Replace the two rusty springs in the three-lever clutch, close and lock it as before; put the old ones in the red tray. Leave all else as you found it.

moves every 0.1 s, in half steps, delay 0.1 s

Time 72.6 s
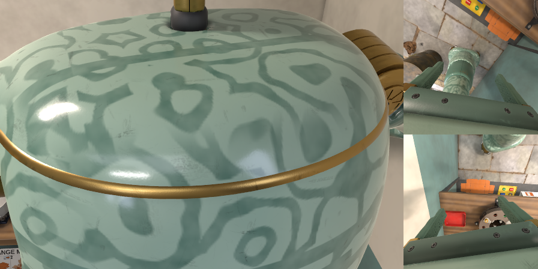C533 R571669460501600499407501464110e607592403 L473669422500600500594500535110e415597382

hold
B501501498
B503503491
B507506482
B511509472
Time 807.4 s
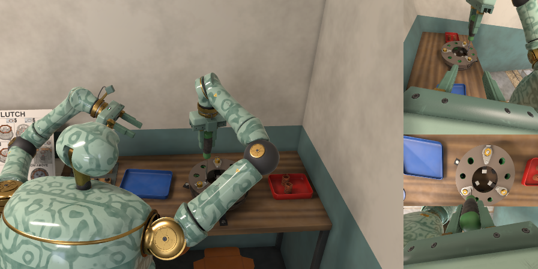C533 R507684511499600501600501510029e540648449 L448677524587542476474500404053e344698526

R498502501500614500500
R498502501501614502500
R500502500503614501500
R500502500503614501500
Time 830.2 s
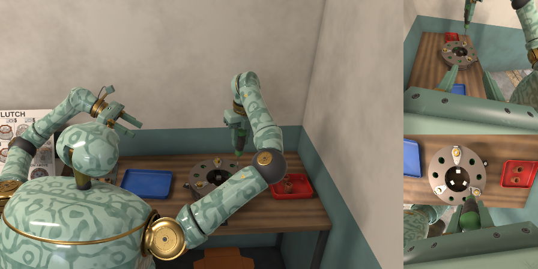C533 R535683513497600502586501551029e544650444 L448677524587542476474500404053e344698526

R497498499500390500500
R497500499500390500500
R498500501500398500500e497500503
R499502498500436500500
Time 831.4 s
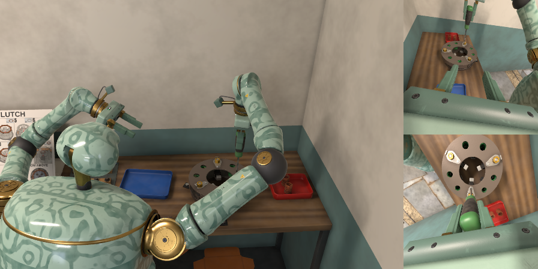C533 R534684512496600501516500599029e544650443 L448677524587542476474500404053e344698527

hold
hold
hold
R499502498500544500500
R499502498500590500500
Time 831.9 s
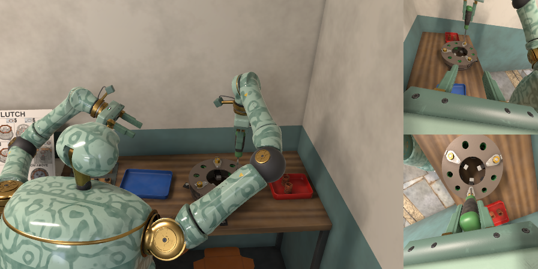C533 R534684513496600500518501598029e544650444 L448677524587542476474500404053e344698527

R499502498500612500500
R500502500500614500500
R500502500498614501500
R499502498501614502500
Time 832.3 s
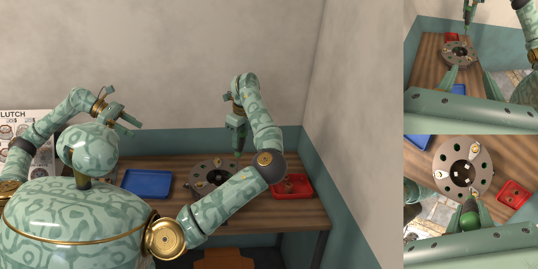C533 R534684513497600501576501565029e545652444 L448677524587542476474500404053e344698527

R499502498501614502500
R499502498501614502500
R500502500498614501500
R500502500498614501500
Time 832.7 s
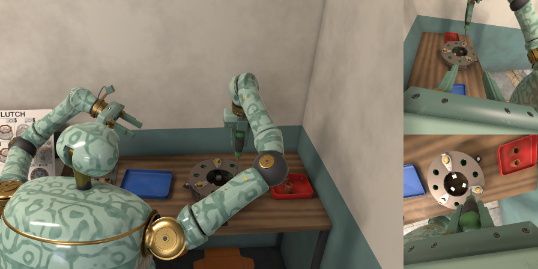C533 R534684513499600502599501489029e546654445 L448677524587542476474500404053e344698527

R499502498500614500500
R499502498501614502500
R499502498501614502500
R499502498499614503500
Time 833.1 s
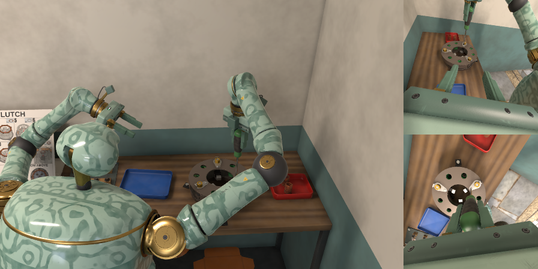C533 R534684513502600501561500421029e546655446 L448677524587542476474500404053e344698527

R497502499498614501500
R497502499501606502500
R499496498501558502500
R500492500501500502500
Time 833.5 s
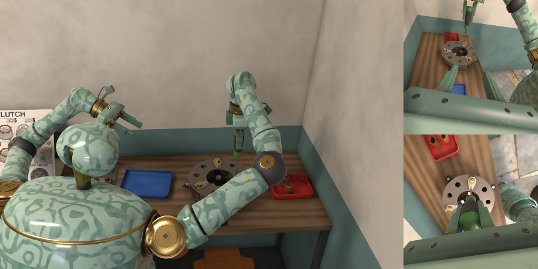C533 R534684513503600499480499402029e546657448 L448677524587542476474500404053e344698527

R498490501501446502500
R496492501500410500500
R498496501502394499500
R499498498502392499500
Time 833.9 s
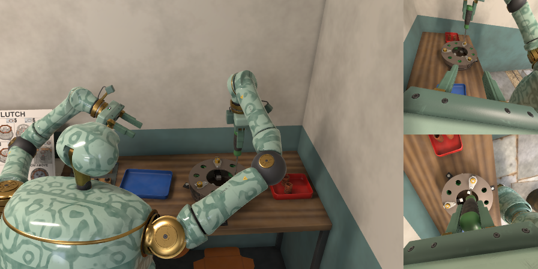C533 R534683513502600499524499403029e545655447 L448677524587542476474500404053e344698527

R499498496502392499500
R499498496500392500500
R499498498500392500500
R499500498500392500500
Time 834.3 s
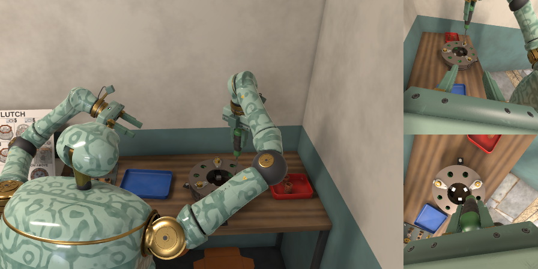C533 R534683513501600501580500440029e545653446 L448677524587542476474500404053e344698527

R499500496502392499500
R499498496502392499500
R501498496500392500500
R501498497500392500500
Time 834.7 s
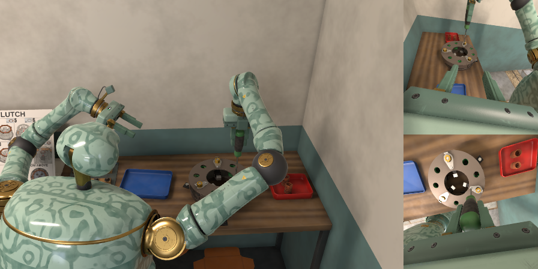C533 R534683513499600502599501514029e545652444 L448677524587542476474500404053e344698527

R499498498500392500500
R499498498500392500500
R501498497500392500500
R501500497500398500500
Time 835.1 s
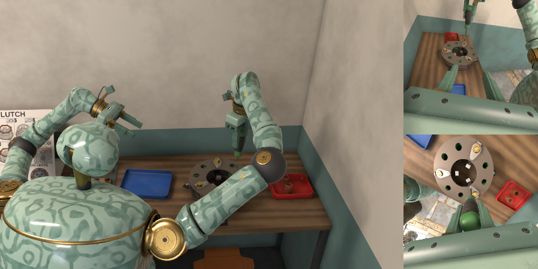C533 R534683512497600501560502580029e544650444 L448677524587542476474500404053e344698527

R502502499502434499500
hold
R499500503500496500500
R500500506
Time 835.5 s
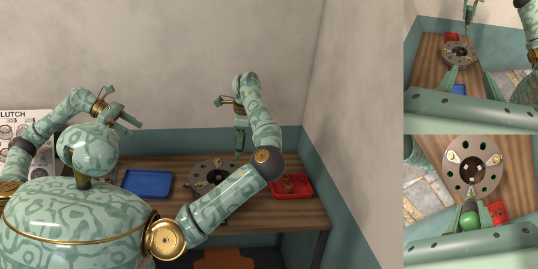C533 R534683512496600500516501599029e543649444 L448677524587542476474500404053e344698527

R499500509
R500502506
R500502500
R500504494
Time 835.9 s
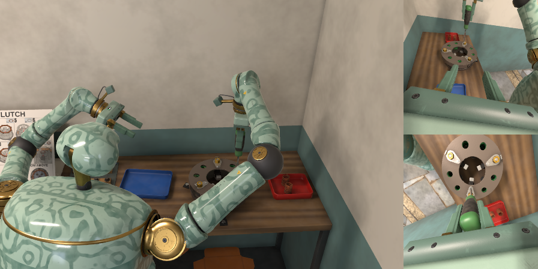C533 R534683514496600498515503599029e542648445 L448677524587542476474500404053e344698527

R500506494
hold
hold
hold
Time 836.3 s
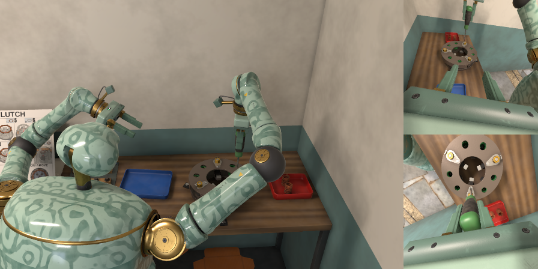C533 R534684513496600500515501599029e543649444 L448677524587542476474500404053e344698527

R499502498501546502500
R499502498501590502500
R500502500501612502500
R500502500501614502500
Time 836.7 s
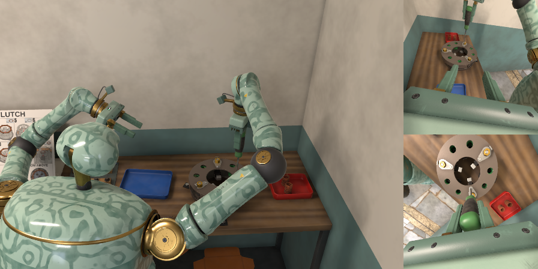C533 R534684513497600501553501585029e544650444 L448677524587542476474500404053e344698527

R498502501501614502500
R499502498501614502500
R499502498501614502500
R500502500501614502500
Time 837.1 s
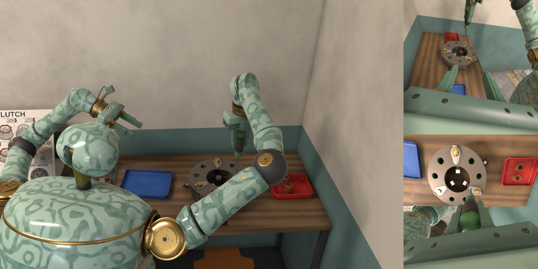C533 R534684513499600502598501520029e545652444 L448677524587542476474500404053e344698527

R498502501501614502500
R498502501500614500500
R500502500501614502500
R500502500501614502500
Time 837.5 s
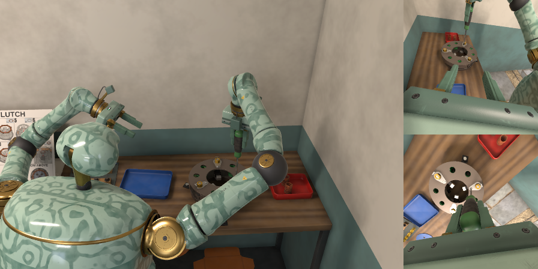C533 R534684513501600501582500443029e546653445 L448677524587542476474500404053e344698527

R500502500501616502500
R500502500500616500500
R499502498500614500500e504518513
R499502498500604500500
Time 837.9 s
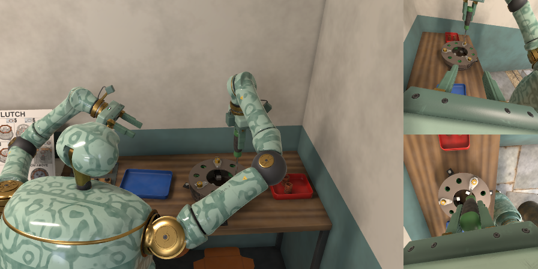C533 R534684513502600499514499401029e546655447 L448677524587542476474500403053e344698527

R499496498
R499492498503500501500
R501490497503446501500
R501492496502410499500
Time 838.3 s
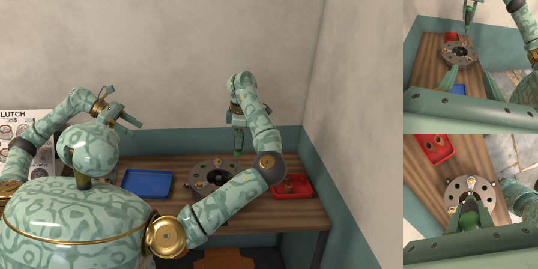C533 R534683513502600499489499401029e546656449 L448677524587542476474500404053e344698527

R501498496500396500500
R499500498500392500500
R500498500502392499500
R500498500502392499500
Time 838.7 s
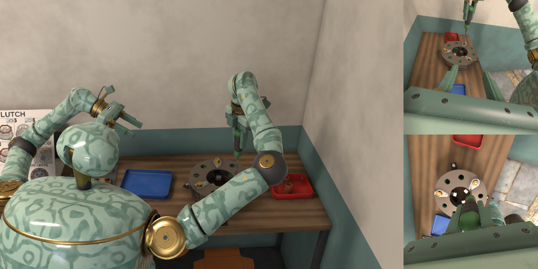C533 R534683513501600501560500420029e546654446 L448677524587542476474500404053e344698527

R500498500500392500500
R500498500500392500500
R500498500502392499500
R500498500502392499500
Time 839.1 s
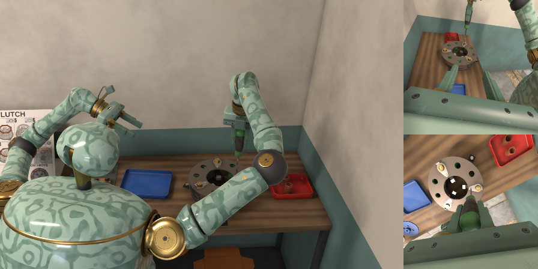C533 R534683513499600502599501485029e545653445 L448677524587542476474500404053e344698527

R500498500500392500500
R498498501500392500500
R497498499500392500500
R499500498500392500500
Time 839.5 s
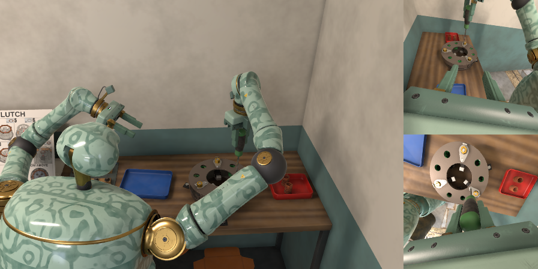C533 R534683513497600501581502559029e544651444 L448677524587542476474500404053e344698527

R498498501502392499500
R498500501502398499500
R499500498500434500500e502506506
R499502496
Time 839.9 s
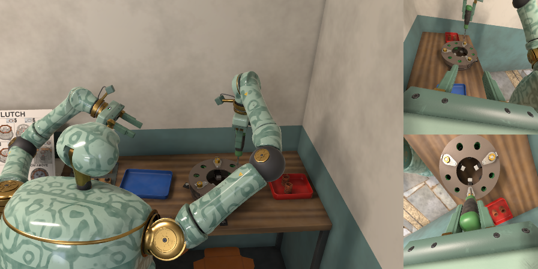C533 R534683513496600500520501598029e543649444 L448677524587542476474500404053e344698527

R500502494500496500500
R499502490
R499502490
R499502492
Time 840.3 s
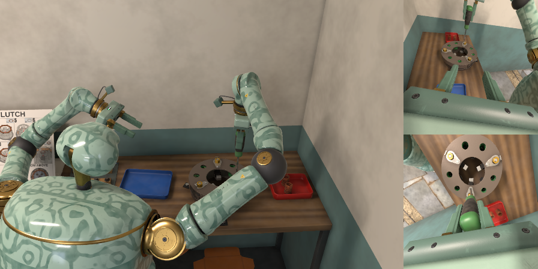C533 R534684512496600501515500599029e545651444 L448677524587542476474500404053e344698527

R499504498
R499504503
R499502503
hold
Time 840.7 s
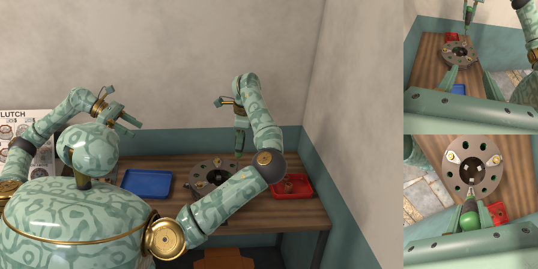C533 R534684513496600500515501599029e544651444 L448677524587542476474500404053e344698527

hold
hold
R500502500500546500500
R500502500500590500500
R500502500500612500500
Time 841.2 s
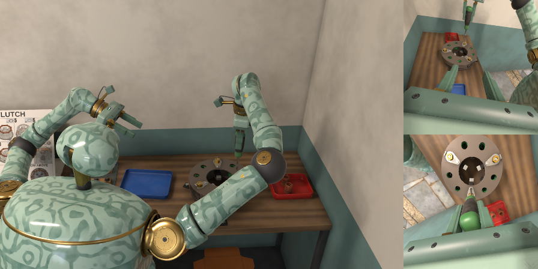C533 R534684513496600500526501597029e545651444 L448677524587542476474500404053e344698527

R502502499500614500500
R502502499500614500500
R499502498500614500500
R499502498500614500500
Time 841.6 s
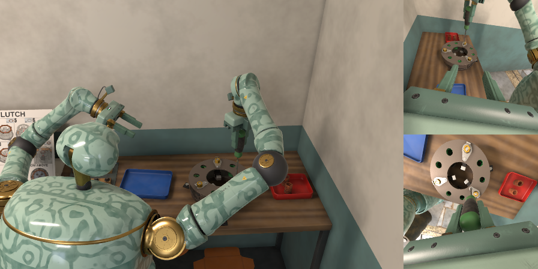C533 R534684513497600502587501548029e546653445 L448677524587542476474500403053e344698527

R499502498499614503500
R499502498499616503500
R499502498498614501500
R499502498498614501500
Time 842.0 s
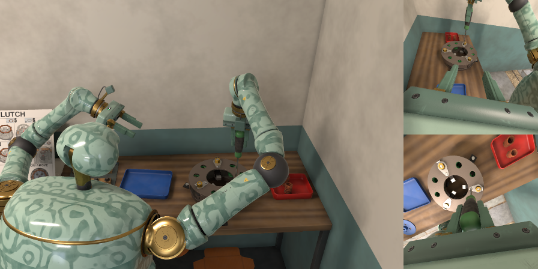C533 R534684513500600502595501470029e547655445 L448677524587542476474500404053e344698527

R499502498498614501500
R499502498499614503500
R497502499501614502500
R497502499500614500500
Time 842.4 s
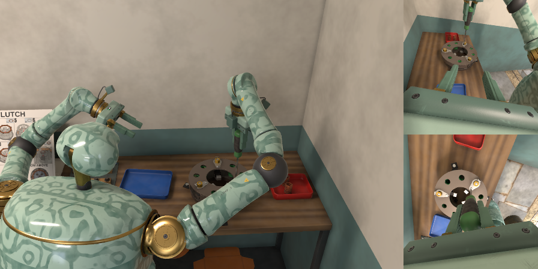C533 R534684513502600501544500410029e547657447 L448677524587542476474500404053e344698527

R497500499499606503500
R500496500499558503500
R499492498501500502500
R497490499501444502500
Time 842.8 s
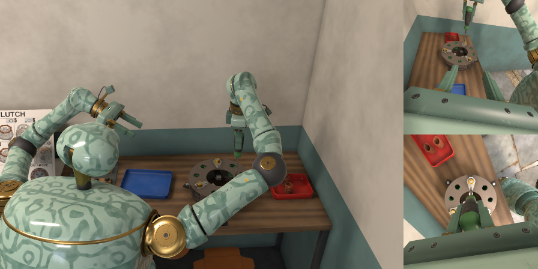C533 R534684513502600498479499402029e546658449 L448677525587542476474500404053e344698527

R498494501502410499500
R498498501502396499500
R497498499500394500500
R497496499500392500500
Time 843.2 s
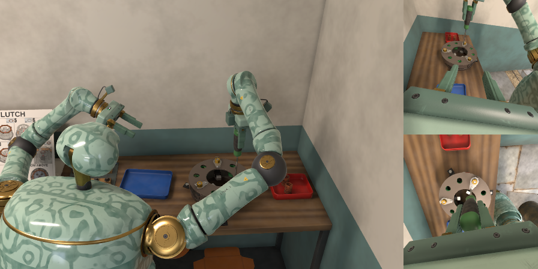C533 R534683513502600500533500406029e546656448 L448677524587542476474500404053e344698527

R497498499502392499500
R499498496502392499500
R501500496500392500500
R499498496500392500500
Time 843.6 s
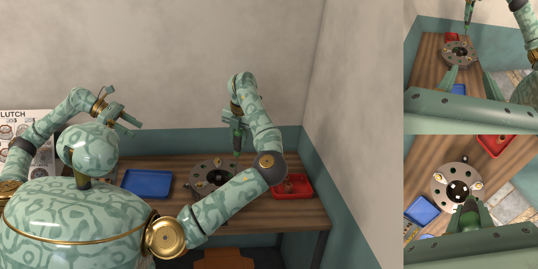C533 R534683513500600502590500457029e546654446 L448677524587542476474500404053e344698527

R499498498500392500500
R501498497500392500500
R501498497500392500500
R499498496502392499500
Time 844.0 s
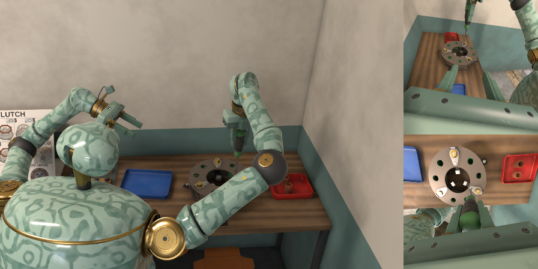C533 R534683513498600502594501533029e545652444 L448677524587542476474500404053e344698527

R499498498502390499500
R501500497500390500500
R501500497500400500500
R502500499500436500500
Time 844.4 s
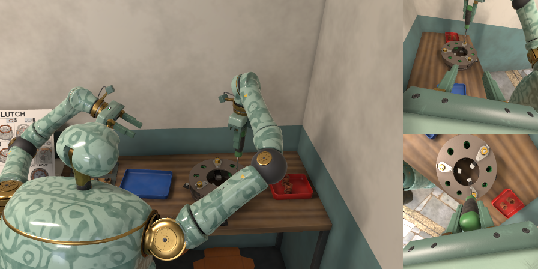C533 R534683512496600500543501590029e544650444 L448677524587542476474500404053e344698527

R500500500500474500500
R499502503
R500500506
R501500508
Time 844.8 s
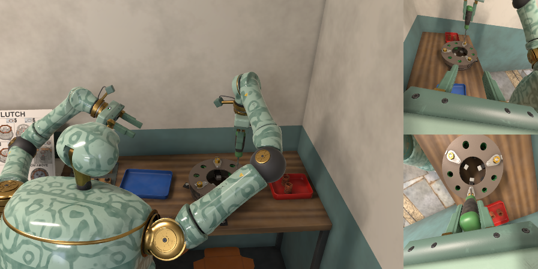C533 R534684513496600499515502599029e543649445 L448677524587542476474500404053e344698527

R500500506
R500502500
R500504494
R500506494
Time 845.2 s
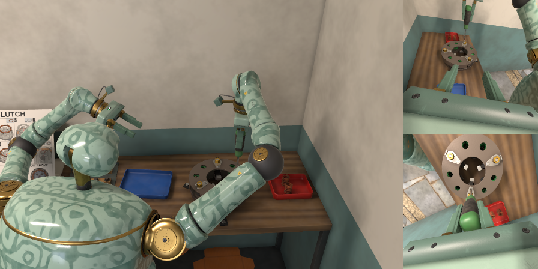C533 R534684513496600499515502599029e543650445 L448677524587542476474500404053e344698527

hold
hold
hold
R499502498500546500500
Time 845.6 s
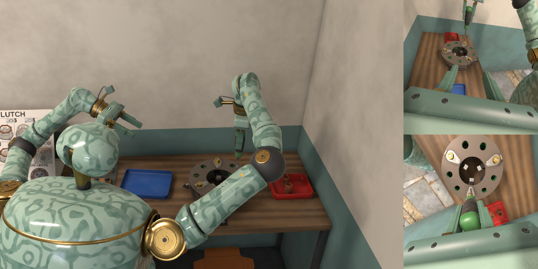C533 R534684513496600500515501599029e544650444 L448677524587542476474500404053e344698527

R499502498501590502500
R499502498501612502500
R499502498501614502500
R500502500501614502500
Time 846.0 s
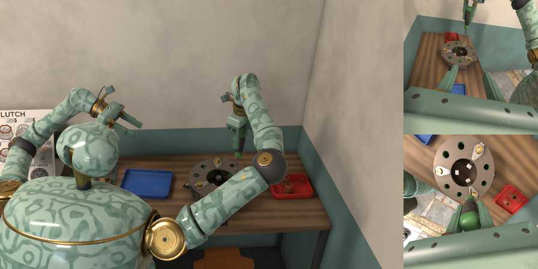C533 R534684513497600502569501572029e545651444 L448677524587542476474500404053e344698527

R500502500499614503500
R500502500501614502500
R497502499500614500500
R497502499500614500500
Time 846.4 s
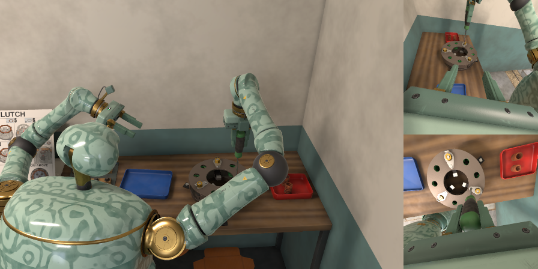C533 R534684513499600502600501500029e546653444 L448677524587542476474500404053e344698527

R499502498501616502500
R499502498501616502500e506518511
R500502500501614502500
R500502500501614502500
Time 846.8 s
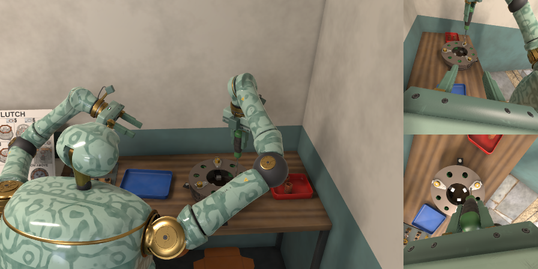C533 R534684513502600501568500427029e546655446 L448677524587542476474500403053e344698527

R499502498501614502500
R499502498501614502500
R500500500500604500500e498502507
R498496501
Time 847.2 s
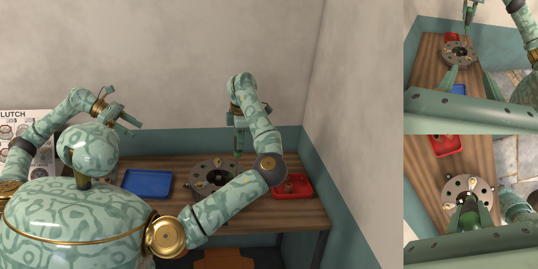C533 R534684513502600499495499400029e547657448 L448677524587542476474500404053e344698527

R499490498500500500500
R501490496503446501500
R501494496503410501500
R501498497500394500500
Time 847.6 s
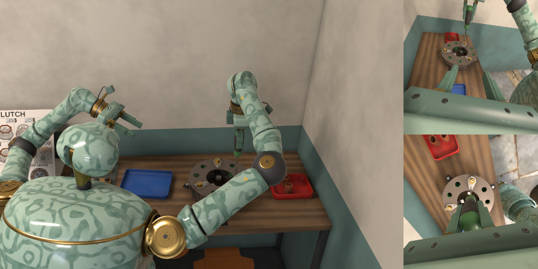C533 R534683513502600500505500400029e546656448 L448677524587542476474500404053e344698527

R500498500499392498500
R500498500502392499500
R499498498502392499500
R501498497500392500500
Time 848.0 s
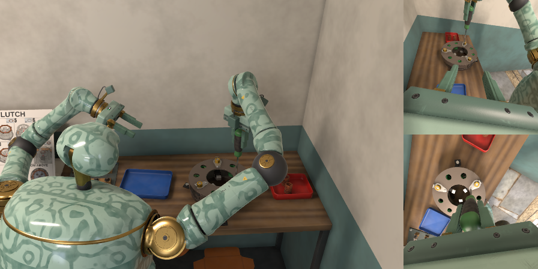C533 R534683513501600502574500433029e546654446 L448677524587542476474500404053e344698527

R500498500500392500500
R501498502500392500500
R500498500502392499500
R498498501502392499500
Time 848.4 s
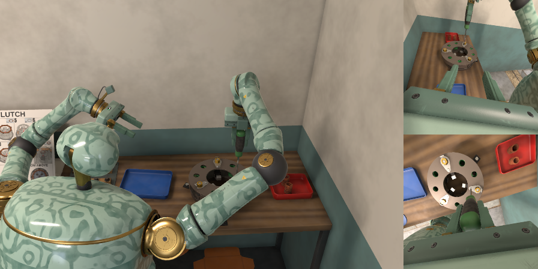C533 R535683513499600502600501505029e545652444 L448677524587542476474500404053e344698527

R497498499500392500500
R497498499500392500500
R498498501500392500500
R498498501500392500500
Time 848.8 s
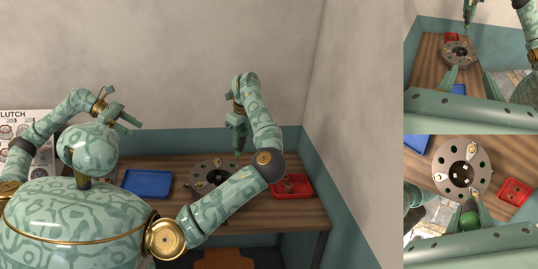C533 R534683513496600501560501580029e544650444 L448677524587542476474500404053e344698527

R498500501500398500500
R499502498502434499500
R499502496
R499500492500496500500
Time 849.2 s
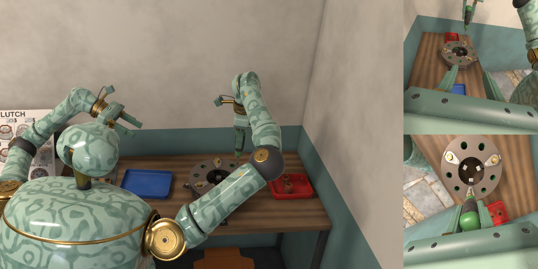C533 R534684513496600500516501599029e543649444 L448677524587542476474500404053e344698527

R499500490
R499500490
R499500492
R499502498
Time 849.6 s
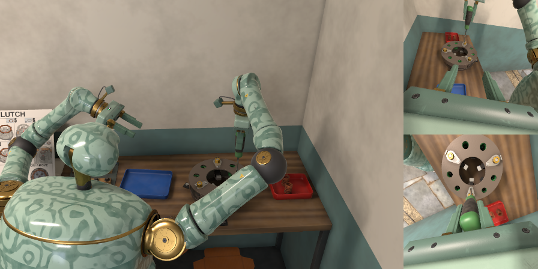C533 R534684512496600501515499599029e544650443 L448677524587542476474500404053e344698527

R499504504
hold
hold
hold
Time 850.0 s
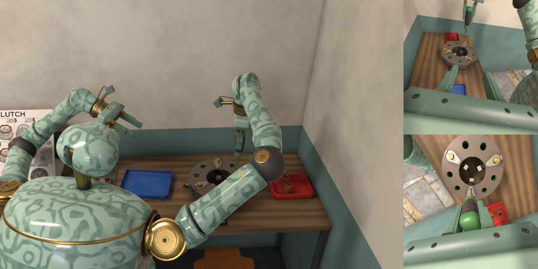C533 R534684513496600500515501599029e544649444 L448677524587542476474500404053e344698527

R499502498500546500500
R500502500498592501500
R500502500498612501500
R499502498500612500500
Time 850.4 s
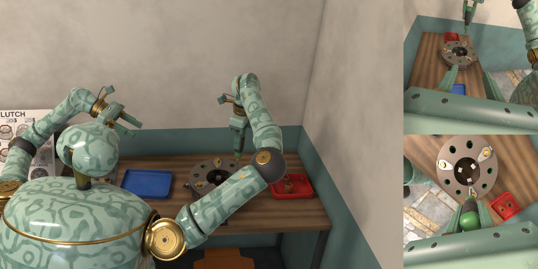C533 R534684513496600501553501584029e544650444 L448677524587542476474500404053e344698527

R499502498500614500500
R499502498501614502500
R499502498499614503500
R499502498499614503500
